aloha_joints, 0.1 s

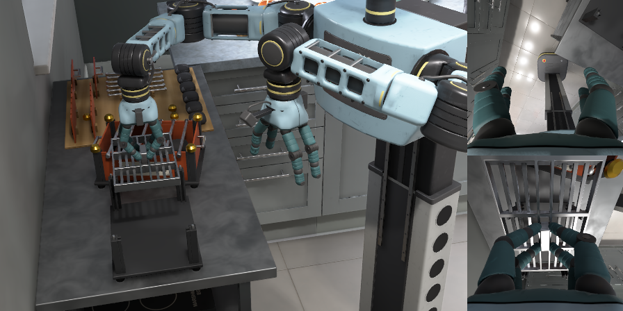R joints 87 56 -83 97 -91 96 66, 495 -270 179, -1 0 -100, -91 42 1, 8, tips 19 -12 130, 19 12 131, -19 12 131, -19 -13 130. L joints 111 40 -88 111 -69 99 -16, 398 108 296, 0 0 -100, 0 -100 0, 112, tips 19 66 131, 19 -66 131, -19 -66 131, -19 66 131. Torso joints 790. Base. Camera 1084 951 960, -48 -71 -51, -81 58 -4
[1.943, 0.690, -1.532, 1.940, -1.202, 1.720, -0.286, 1.00, 0.019, 0.066, 0.131, 0.019, -0.066, 0.131, -0.019, -0.066, 0.131, -0.019, 0.066, 0.131, 1.524, 0.974, -1.442, 1.700, -1.586, 1.672, 1.155, 0.07, 0.019, -0.012, 0.130, 0.019, 0.012, 0.131, -0.019, 0.012, 0.131, -0.019, -0.013, 0.130, 0.790, 0.000, 0.000, 0.000]

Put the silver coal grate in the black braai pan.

[1.943, 0.693, -1.532, 1.944, -1.201, 1.719, -0.285, 1.00, 0.019, 0.066, 0.131, 0.019, -0.066, 0.131, -0.019, -0.066, 0.131, -0.019, 0.066, 0.131, 1.530, 0.758, -1.445, 1.558, -1.602, 1.675, 1.238, 0.00, 0.019, 0.009, 0.118, 0.019, -0.022, 0.108, -0.019, -0.023, 0.107, -0.019, 0.022, 0.109, 0.790, 0.000, 0.000, 0.000]
